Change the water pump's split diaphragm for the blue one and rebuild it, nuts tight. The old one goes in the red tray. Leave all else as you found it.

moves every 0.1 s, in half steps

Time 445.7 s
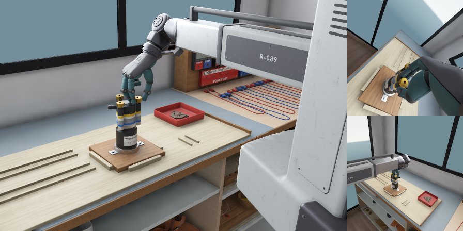C522 R475590511500600502426501433027t515526622i524569623m506569622r491531578l482532570e510539510

R504500505496378498500
R504498505498378497500
R501498504498404497500
R500498503498450497500
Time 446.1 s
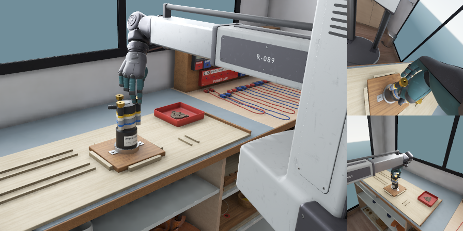C522 R475590511499600501492500400027t515526622i524569623m506569622r491531578l482532570e492539520

hold
R503500500
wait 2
Rt500501500i500498500m500499500
R501500502500502500500t500505500i500495500m500496500
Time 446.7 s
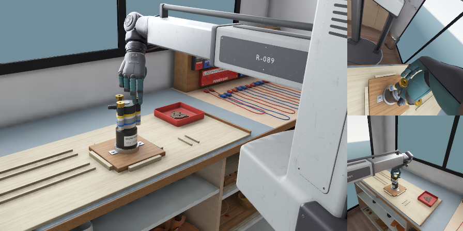C522 R475590511500600500494500400027t515527622i524568623m506568622r491531578l482532570e489539520

Ri500495500
R504498502500504500500t500504500i500495499m500496500
R504498502500506500500t500499500m500498500
R501500502500508500500t501505498m500498499r500500499
